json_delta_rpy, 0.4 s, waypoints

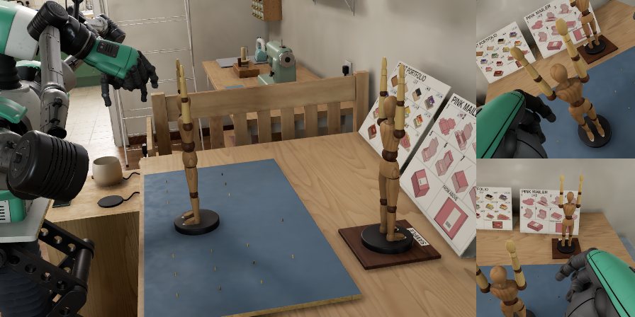R 335 -113 429, 20 54 -82, 94 -34 0, 47, tips 15 4 124, 15 89 125, 6 44 74, -10 41 66, -21 39 59. L 301 40 361, 1 -17 -98, -100 -7 0, 47, tips 15 -4 125, 15 -89 125, 6 -44 74, -10 -40 66, -21 -39 60. Base. Camera 385 -1270 679, 13 92 -36, 98 -16 -7

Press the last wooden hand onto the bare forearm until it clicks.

{"done": true}
